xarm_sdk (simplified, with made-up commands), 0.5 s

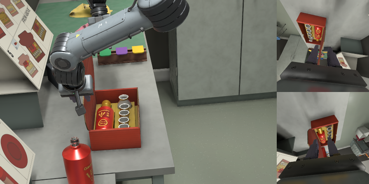R 357 -125 241, -12 51 -85, -99 -6 11, 32. L 380 328 267, 4 -67 -74, 100 6 0, 32. Base. Camera 109 1569 954, 7 -88 -48, -100 -4 -7
right.set_servo_cartesian([356.6, -124.6, 240.6, 173.0, 30.6, -90.3])
right.set_gripper_position(290)
left.set_servo_cartesian([380.0, 328.3, 267.1, -180.0, 42.1, 93.7])
left.set_gripper_position(290)
base.move(0.0, 0.0, 0.0)

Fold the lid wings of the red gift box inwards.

right.set_servo_cartesian([409.0, -139.1, 268.2, 180.0, 41.7, -86.6])
left.set_servo_cartesian([380.1, 328.6, 267.2, -180.0, 42.1, 93.7])
base.move(-0.1, 0.1, 0.0)
